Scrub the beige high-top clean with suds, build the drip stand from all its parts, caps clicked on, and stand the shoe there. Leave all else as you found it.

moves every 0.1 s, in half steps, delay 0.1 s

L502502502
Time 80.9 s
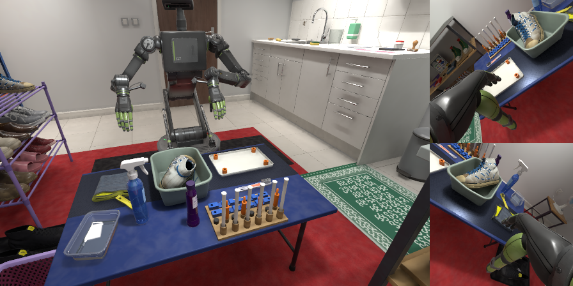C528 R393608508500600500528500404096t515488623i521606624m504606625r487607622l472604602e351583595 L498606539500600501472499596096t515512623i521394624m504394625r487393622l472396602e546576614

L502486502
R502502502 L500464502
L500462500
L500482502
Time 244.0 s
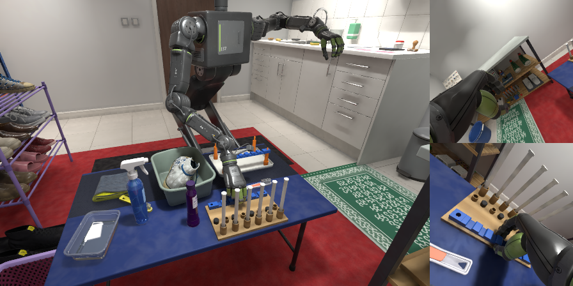C528 R523649416502600493530492405018t515530624i524563625m506564625r491540563l479539557e458574488 L646532546510593463476538589030t515476624i521431626m504430625r487429621l473428610e599494652

Ri499495499m500497499r500500497l500500498
Rl500500498
Rr499500497l500501498
hold
hold
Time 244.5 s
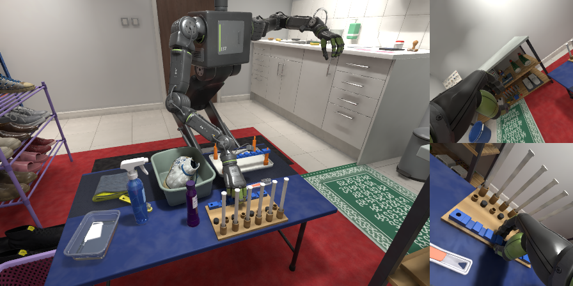C528 R523649416502600493530492405018t515529624i524562626m506563625r490540559l479540554e458574488 L646532546510593463476538589030t515476624i521431626m504430625r487429621l473428610e599494652

Ri500496499r500501499l500501499
R500498502
hold
Rr500502499
hold
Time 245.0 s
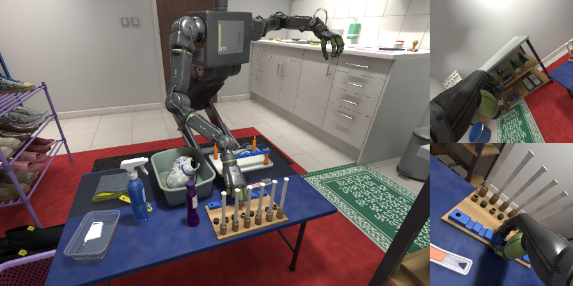C528 R523649416502600493530492405018t515529624i524562626m506563625r490541558l478541553e458574488 L646532546510593463476538589030t515476624i521431626m504430625r487429621l473428610e599494652

hold
R500492502
R500482502
R500474502e489492487
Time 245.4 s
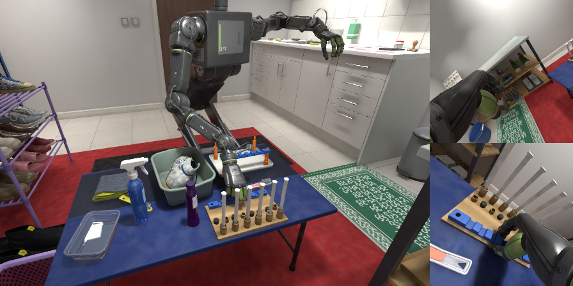C528 R523648416502600493530492405018t515529624i524562626m506563625r490542557l478541553e458574488 L646532546510593463476538589030t515476624i521431626m504430625r487429621l473428610e599494652

R500470502
R500454500
R500438502
R500414502
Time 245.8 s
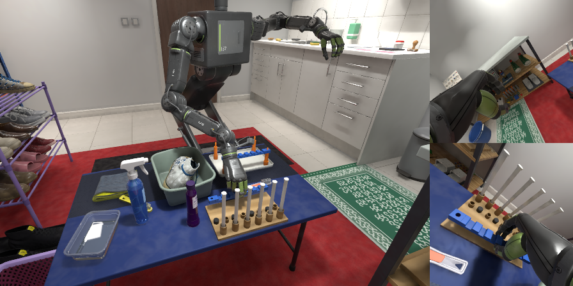C528 R523639416503600493529492405018t515529624i524562626m506563625r490542557l478541553e454573487 L646532546510593463476538589030t515476624i521431626m504430625r487429621l473428610e599493652

R500396504
R500384502e474478469
R502386508e482478467
R514418541e494492490
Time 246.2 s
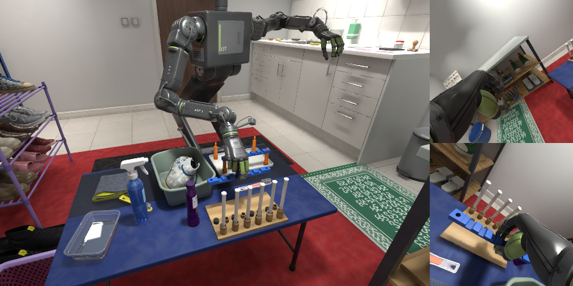C528 R523614417502600493529492405018t515530624i524562626m506563625r490542557l478541553e446569482 L646532546510593463476538589030t515476624i521431626m504430625r487429621l473428610e599494652

R526458581e503510518
R531486607e510522536
R534498614e514526543
R536502618e518526547
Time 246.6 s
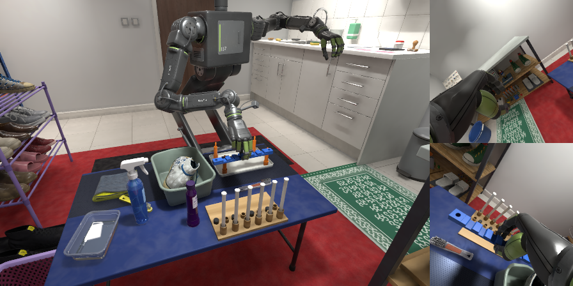C528 R528608434502600493530492405018t515530624i524562626m506563625r490542557l478541553e447571487 L646532546510593463476538589030t515476624i521431626m504430625r487429621l473428610e599494652

R534502618502498500500
R520502617
R506502620
R496502622
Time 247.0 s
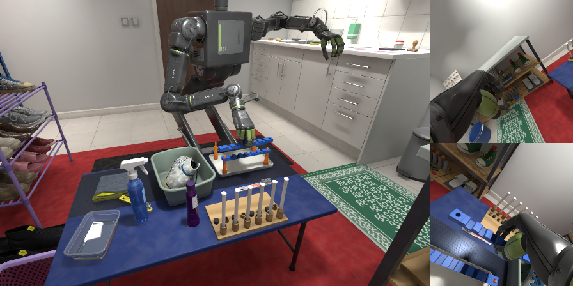C528 R533608463503600493530493405018t515530624i524562626m506563625r490542557l478541553e449578502 L646532546510593463476538589030t515476624i521431626m504430625r487429621l473428610e599494652

R492504621e487508559
R490508621500498500500e485504557
R488514619e483502559
R485530609e479496555
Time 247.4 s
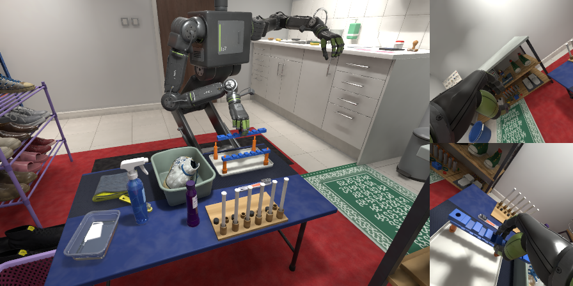C528 R531608485503600493531492405018t515530624i524562626m506563625r490542557l478541553e447579513 L646532546510593463476538589030t515476624i521431626m504430625r487429621l473428610e599494652

R483548593e474492547
R484550575e478492535
R489542557
R494538534
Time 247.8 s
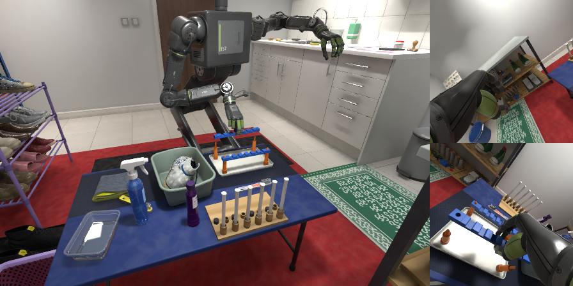C528 R528617504503600493531492405018t515530624i524562626m506563625r490542557l478541553e442578524 L646532546510593463476538589030t515476624i521431626m504430625r487429621l473428610e599494652

R497534516
R498520506
hold
R500502502
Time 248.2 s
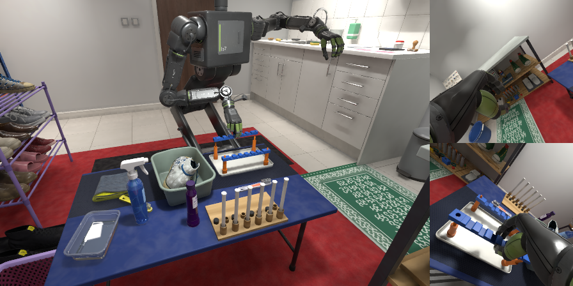C528 R527623507503600493531493405018t515530624i524562626m506563625r490542557l478541553e441577527 L646532546510593463476538589030t515476624i521431626m504430625r487429621l473428610e599494652

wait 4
R500502502
hold
hold
R500504502
R500510502498502500500
R500512504
R500512506498504500500
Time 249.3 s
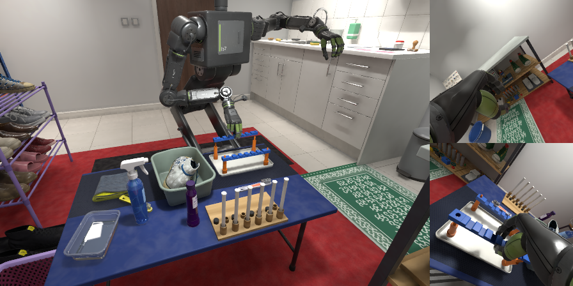C528 R527624507503600493530492405018t515530624i524562626m506563625r490542557l478541553e441577527 L646532546510593463476538589030t515476624i521431626m504430625r487429621l473428610e599494652

R500512504
R500512502
R500512502
R500512502
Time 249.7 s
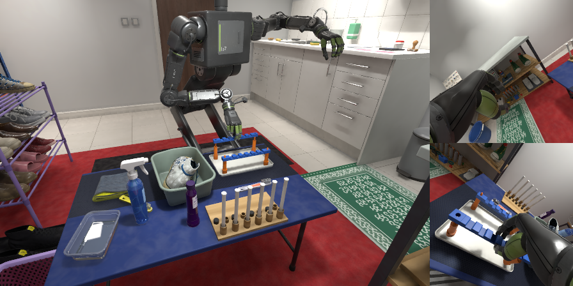C528 R527626507503600492529492405018t515530624i524562626m506563625r490542557l478541553e442577528 L646532546510593463476538589030t515476624i521431626m504430625r487429621l473428610e599494652

R500512502
R500512502
R500512502
R500512502
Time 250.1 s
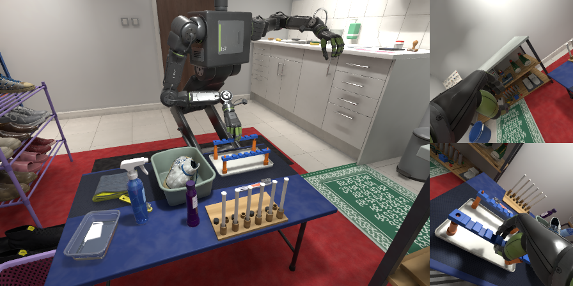C528 R527629508503600492529492405018t515530624i524562626m506563625r490542557l478541553e442577528 L646532546510593463476538589030t515476624i521431626m504430625r487429621l473428610e599494652

R500514502
R500514502
R500512502
R502512502
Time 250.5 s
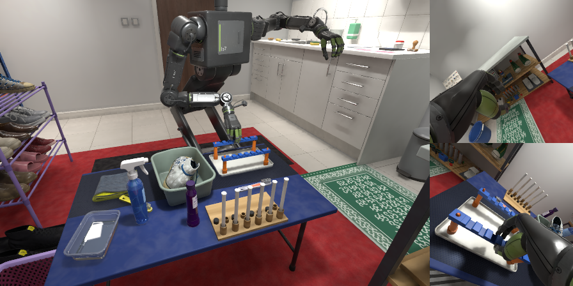C528 R527631508503600492529492405018t515530624i524562626m506563625r490542557l478541553e442577528 L646532546510593463476538589030t515476624i521431626m504430625r487429621l473428610e599494652

R502512502
hold
R500500502
hold
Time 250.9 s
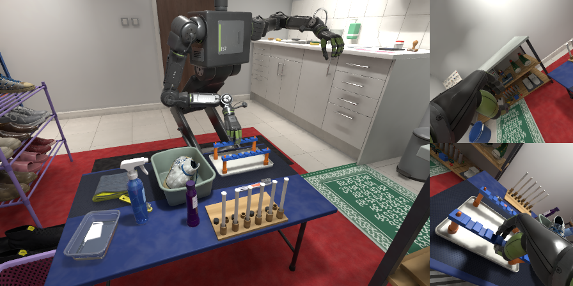C528 R527632508503600492529492405018t515530624i524562626m506563625r490542557l478541553e442578528 L646532546510593463476538589030t515476624i521431626m504430625r487429621l473428610e599494652

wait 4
R498502502t501505499
Rt501502500i500499500m500499500
Rt500499500i500501500m500501500
Rt500497500i500503500m500503500
Rt500495500i500505500m500505500
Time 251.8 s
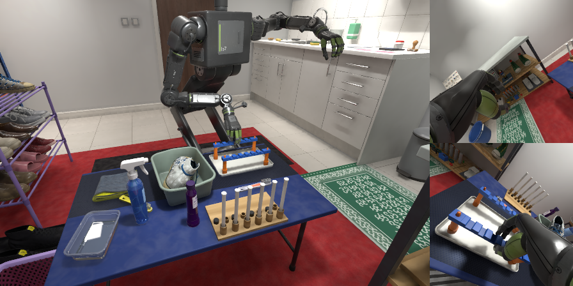C528 R527632508503600492529492405020t515529624i524563626m506564625r490542557l478541553e442577528 L646532546510593463476538589030t515476624i521431626m504430625r487429621l473428610e599494652

Rt500494500i500507500m500506500r500500502l500499502
Rt500497500m500504500r500500504l501498503
Rr500500504l501498503
Ri499500500r500498506l501499503
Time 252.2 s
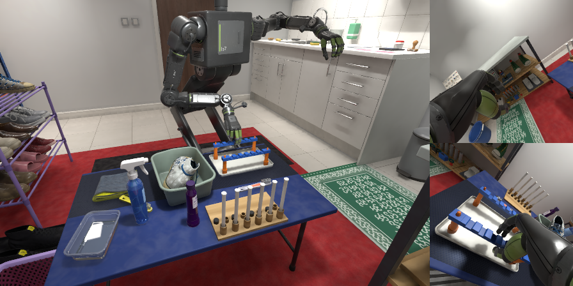C528 R527632508503600492529492405032t515523624i524570626m506570625r490542560l479540555e442577528 L646532546510593463476538589030t515476624i521431626m504430625r487429621l473428610e599494652

R500494500r500498504l500500502
R500484502r500499503l500500502
R500476502
R502472502r500500501l500500502
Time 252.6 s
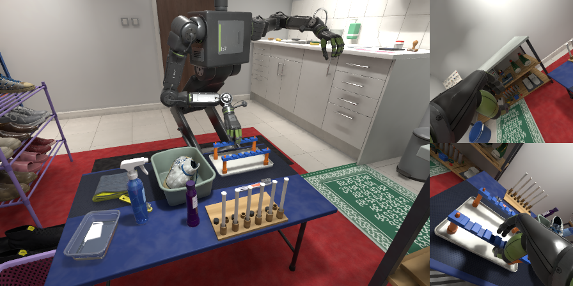C528 R527630508503600492529492405032t515523624i523570626m506570625r490540565l479539558e442577528 L646532546510593463476538589030t515476624i521431626m504430625r487429621l473428610e599494652

R510466494
R519462481
R530460462
R541456448e544514468
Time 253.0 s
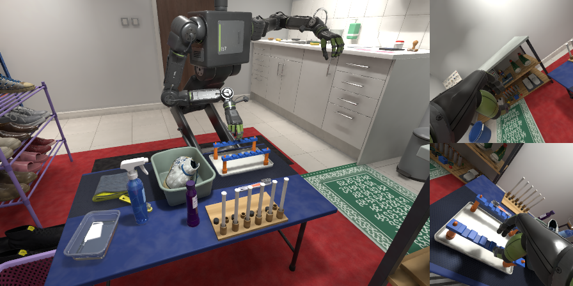C528 R529623506503600492529492405032t515523624i523570626m506570625r490540566l479539560e443578528 L646532546510593463476538589030t515476624i521431626m504430625r487429621l473428610e599494652

R547452440e554516461
R549452438e560514461
R551450437e564510461
R549452439e564506461
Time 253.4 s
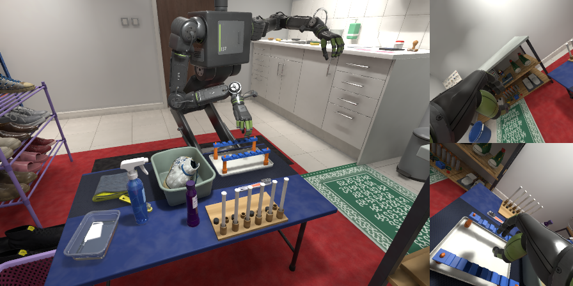C528 R540611491503600492529492405032t515523624i523570626m506570625r490540566l479539560e457581520 L646532546510593463476538589030t515476624i521431626m504430625r487429621l473428610e599494652

R530470462e543502472
R509490488e515500487
hold
hold
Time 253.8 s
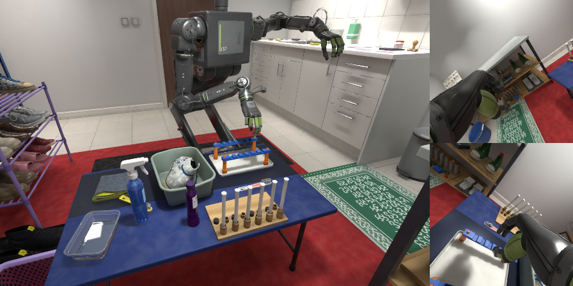C528 R545606484502600492529492405032t515523624i523570626m506570625r490540566l479539560e463582516 L646532546510593463476538589030t515476624i521431626m504430625r487429621l473428610e599494652

hold
hold
R502506502 L502506504
R500518502e504516496 L500520504e508514494
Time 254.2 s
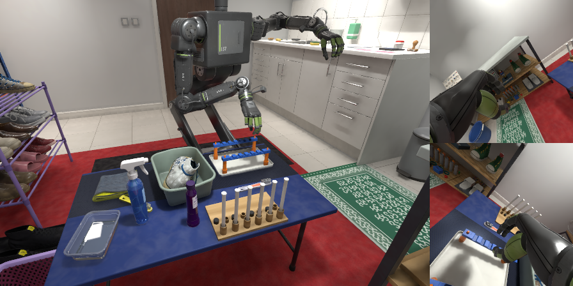C528 R545606484503600492529492405032t515523624i523570626m506570625r490540566l479539560e463582517 L646532546510593463476538589030t515476624i521431626m504430625r487429621l473428610e599494652

R500534502e504534496 L500536504e508532494
R500546502e502544496 L500548506e508542496
R500548502e502542496 L502548506e508542496
R500544502e502542496 L502546504e508542496
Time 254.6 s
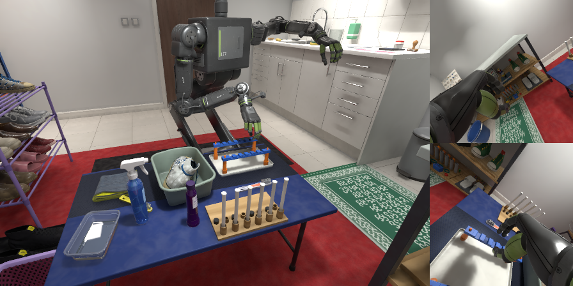C528 R545615484503600492529492405032t515523624i523570626m506570625r490540566l479539560e462590517 L646541546510593463476538589030t515476624i521431626m504430625r487429621l473428610e599502652

R500532502e504538496 L500534504e508536496
R500514502 L500516504
hold
hold
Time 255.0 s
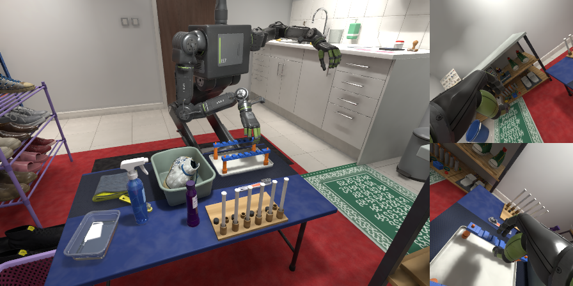C528 R545619484503600492529492405032t515523624i523570626m506570625r490540566l479539560e463595517 L646545546510592463476538589030t515476624i521431626m504430625r487429621l473428610e599507652

hold
hold
R510490467487488515500t500504500i500496499m500496500
R519478431473476529500
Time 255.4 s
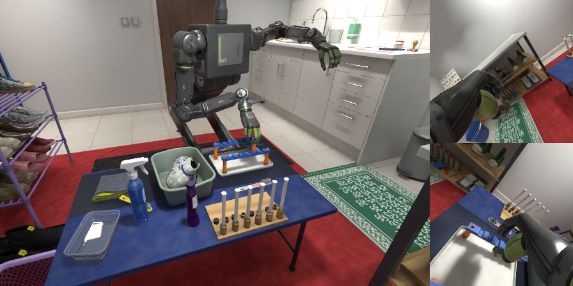C528 R546618481499599488533489406030t515524624i523569626m506569625r490540566l479539560e464595514 L646545546510593463476538589030t515476624i521431626m504430625r487429621l473428610e599506652

R524478415468472534500t500500501i500499500m501500500
R522486417468472532500t501510498i500494499m500496498r500500499l500500499
R520494419468472532500t500502500i500499500m500499500r499500500l501500500e518480421
R520500419468472532500t501511497i499495499m499494499r500500499l500501499
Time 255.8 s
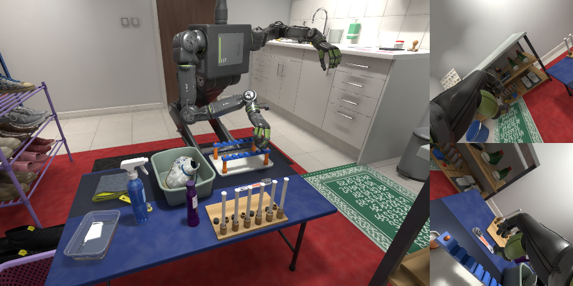C528 R549614464482592466553480417020t516530624i524564625m507566624r490540566l478539559e470593502 L646546546510593463476538589030t515476624i521431626m504430625r487429621l473428610e599506652

R520504417468472534500t499497501i500502501m500501501r500500501l500500501
R520504419470470534500
R520504419470470532500
R518506417470472532500
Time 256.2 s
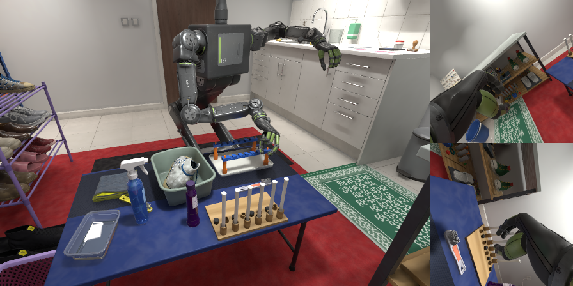C528 R553614444471575440574479437021t515529624i523565625m506566625r490540566l478539560e473588488 L646545546510593463476538589030t515476624i521431626m504430625r487429621l473428610e599507652

R518506417468472532500t500499500
R518510417468470532500
R516528417470470532500e506470454
R514550419470470532500e516472463
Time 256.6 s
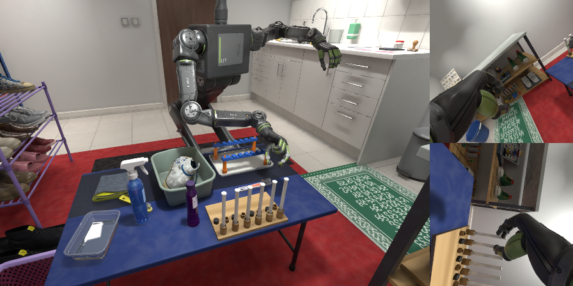C528 R557615425470550419590486459023t515528624i523566626m506566625r490540566l478539560e474582478 L646545546510593463476538589030t515476624i521431626m504430625r487429621l473428610e599507652

R514570421469472530500e529480479
R513576429473474525500e544486492
R506550458485484517500
R502518490
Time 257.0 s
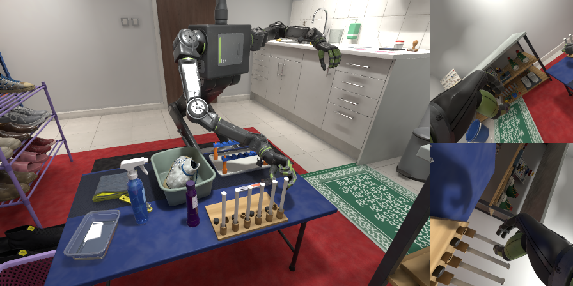C528 R560628408479526406598500478023t515528624i523566626m506566625r490540566l478539560e480578473 L646545546510593463476538589030t515476624i521431626m504430625r487429621l473428610e599507652

R502504504
hold
hold
R497504484
R494506466
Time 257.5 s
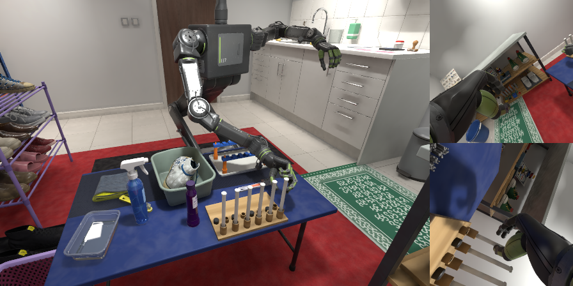C528 R561629407480526405598501479023t515528624i523566626m506566625r490540566l478539560e482577473 L646545546510593463476538589030t515476624i521431626m504430625r487429621l473428610e599506652

R494506464
R495506472
R495506478
R495506484
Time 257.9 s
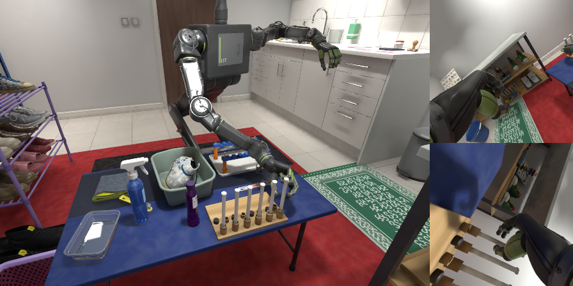C528 R559630399480525405598501479023t515528624i523566626m506566625r490540566l478539560e485576472 L646545546510593463476538589030t515476624i521431626m504430625r487429621l473428610e599506652

R498504490
R498502492
hold
hold
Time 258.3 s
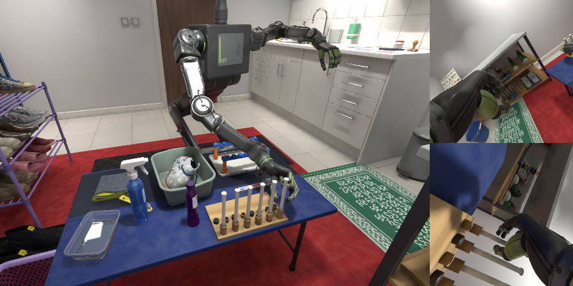C528 R559631396480526406598501479023t515528624i523566626m506566625r490540566l478539560e486575472 L646545546510593463476538589030t515476624i521431626m504430625r487429621l473428610e599506652

hold
hold
hold
R500498502
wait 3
Rt500505500i500494500m500495500
hold
Rt500505500i500494500m500495500
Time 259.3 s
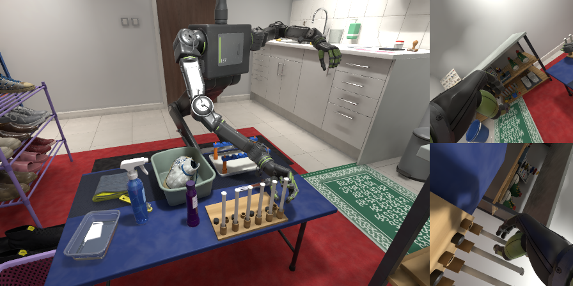C528 R559631396480526406598501479016t515531624i524561626m506562625r490540566l478539560e485575471 L646545546510593463476538589030t515476624i521431626m504430625r487429621l473428610e599506652

Rt500505500i500494500m500495500
Rt500504500i500494500m500495500
Rt500500499i500497500m500495500
Rt500499500i500499499m500495500
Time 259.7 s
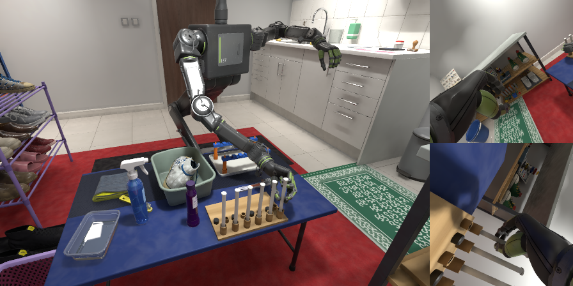C528 R559631396480526405598501479009t515534625i524558626m507558625r490540566l478539560e485575471 L646545546510593463476538589030t515476624i521431626m504430625r487429621l473428610e599506652

Rm500494500
Rt500502499i500497499m500499499
Rt501508498i499495499m500499499r500500498l501501498
Rt501510497i499494499m499499498r500500497l501500497
